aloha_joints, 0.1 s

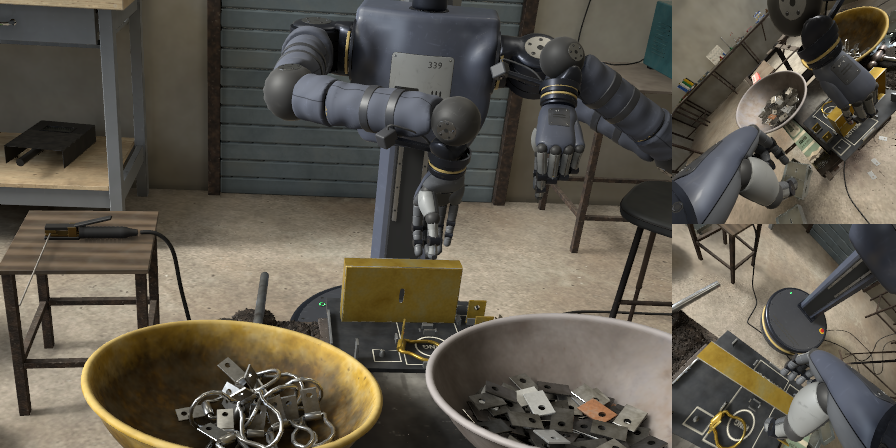R joints 87 1 -84 67 96 -102 -125, 530 48 752, 40 9 -91, -89 -20 -41, 63, tips 15 8 125, 21 86 125, 4 86 125, -12 87 122, -27 88 110. L joints 57 55 -35 139 60 -108 61, 424 220 839, 0 0 -100, -100 0 0, 11, tips 15 -28 124, 15 -65 125, 6 -43 74, -10 -40 66, -22 -39 60. Torso joints 465. Base. Camera 1660 26 1296, -90 -10 -42, -14 99 6
[0.994, 0.957, -0.605, 2.435, 1.053, -1.887, 1.071, 0.12, 0.015, -0.028, 0.124, 0.015, -0.065, 0.125, 0.006, -0.043, 0.074, -0.010, -0.040, 0.066, -0.022, -0.039, 0.060, 1.525, 0.014, -1.474, 1.177, 1.678, -1.773, -2.181, 0.66, 0.015, 0.008, 0.125, 0.021, 0.086, 0.125, 0.004, 0.086, 0.125, -0.012, 0.087, 0.122, -0.027, 0.088, 0.110, 0.465, 0.000, 0.000, 0.000]

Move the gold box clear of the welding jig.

[0.995, 0.957, -0.605, 2.435, 1.053, -1.888, 1.071, 0.13, 0.015, -0.028, 0.124, 0.015, -0.065, 0.126, 0.006, -0.043, 0.074, -0.010, -0.040, 0.065, -0.021, -0.039, 0.060, 1.501, -0.003, -1.488, 1.133, 1.653, -1.753, -2.212, 0.66, 0.015, 0.008, 0.125, 0.021, 0.086, 0.126, 0.004, 0.086, 0.125, -0.012, 0.087, 0.122, -0.027, 0.091, 0.108, 0.465, 0.000, 0.000, 0.000]
